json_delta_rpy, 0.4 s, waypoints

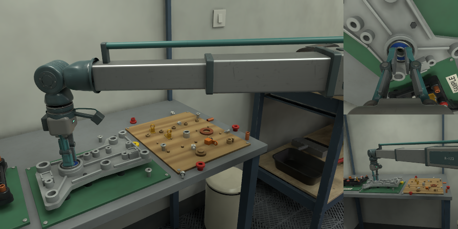R 806 -549 73, 0 0 -100, 51 86 0, 14. Base. Camera 916 139 464, -50 -78 -38, -84 55 -1

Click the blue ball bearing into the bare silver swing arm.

{"arm": {"position": {"x": 1.8, "y": 1.3, "z": -2.0}, "rotation": {"roll": 0.0, "pitch": 0.0, "yaw": -0.1}}, "base": {"forward": -0.1, "left": 0.0, "turn_left": 0.0}}
